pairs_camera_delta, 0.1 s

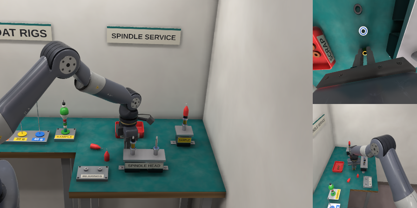R -113 178 1554, -7 88 47, 31 46 -83, 12. Base. Camera 921, 6 -88 -48

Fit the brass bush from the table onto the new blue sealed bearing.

position x=+0 y=-2 z=-1 grip=-12 | base forward=+0 left=+0 turn_left=+0.0
